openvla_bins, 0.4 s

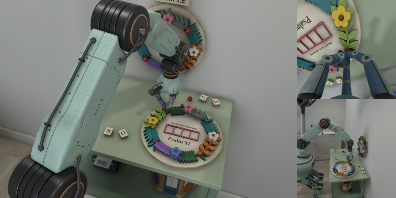R 74 23 1101, -3 74 67, -22 -66 72, 1, tips 0 -6 146, 8 5 146, -8 5 146. Base. Camera 812, 4 -74 -67

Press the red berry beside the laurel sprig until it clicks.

128 124 125 128 128 128 55 128 121 128 134 131 128 123 131 128 128 128 128
